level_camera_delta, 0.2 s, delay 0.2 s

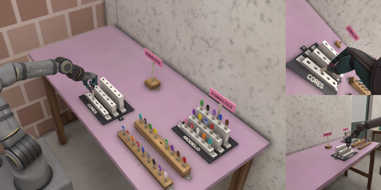R -235 934 1122, 5 100 3, 84 -6 54, 0, tips 13 32 104, 14 45 106, 5 37 54. Base. Camera 1046, 0 66 75, 100 0 0

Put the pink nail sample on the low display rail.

R473518545501500500500t501508498i502492497m500500500 B500500500
